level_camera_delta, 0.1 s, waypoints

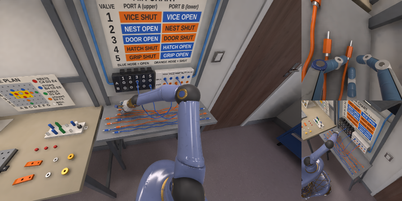R -226 594 582, -55 71 43, 24 -36 90, 23, tips 0 -19 147, 17 10 147, -17 10 147. Base. Head -10 41. Camera 616, 0 66 75, 100 0 0

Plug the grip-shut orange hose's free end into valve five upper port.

R500504499500500500501t500500500i500500500m500500500 B500500500 E499500
